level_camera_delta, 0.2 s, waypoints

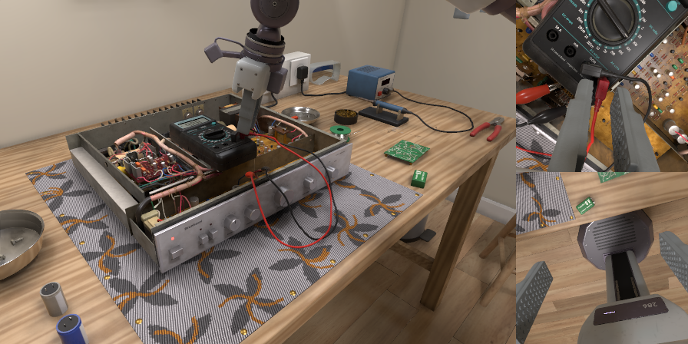R 371 70 666, 0 100 0, 74 0 67, 104. L -23 271 607, -21 97 8, 33 -1 94, 18. Camera 400, 0 51 86, 100 0 0

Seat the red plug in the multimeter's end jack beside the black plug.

R500500500 L500469500502500503522
